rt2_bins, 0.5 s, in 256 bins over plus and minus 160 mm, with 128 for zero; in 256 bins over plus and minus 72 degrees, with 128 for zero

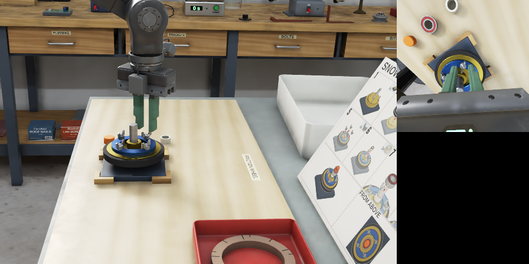R 555 26 101, 0 0 -100, 89 -46 0, 20. Base. Camera 581 -1016 500, 7 93 -37, 100 -7 4

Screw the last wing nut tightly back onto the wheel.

0 129 128 113 128 128 129 208 128 128 128
